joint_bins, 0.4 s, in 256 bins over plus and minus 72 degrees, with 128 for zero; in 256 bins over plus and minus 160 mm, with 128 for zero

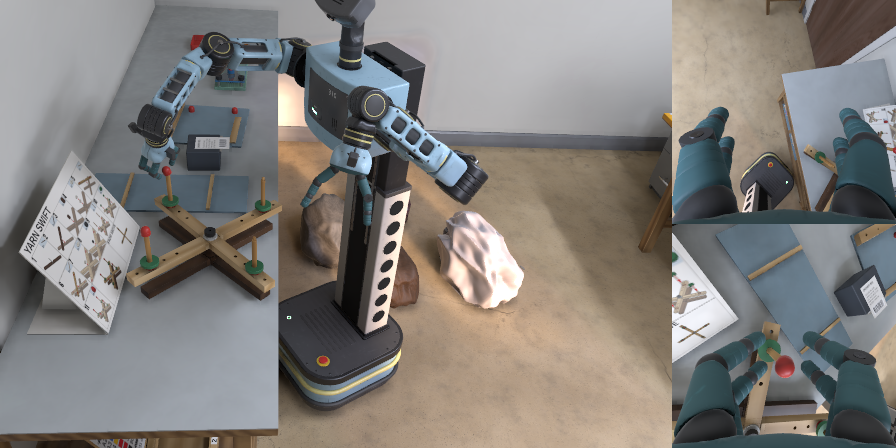R joints 105 7 -122 56 -74 99 13, 555 -165 219, -14 -44 -89, -86 -39 33, 38, tips 19 -27 131, 19 27 131, -19 27 131, -19 -27 131. L joints 136 91 -94 114 -97 110 -23, 402 472 435, 42 24 -88, 73 -67 16, 112, tips 19 66 131, 19 -66 131, -19 -66 131, -19 66 131. Torso joints 752. Base. Camera 1021 1295 1196, -47 -63 -61, -83 55 7

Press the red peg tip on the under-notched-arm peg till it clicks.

127 128 128 127 128 128 128 46 128 132 128 128 125 128 128 125 128 128 131 128 128 128 128 128 128 128 128 255 128 128 128 128 128 128 128 128 128 128 128 128 128 128 128 128
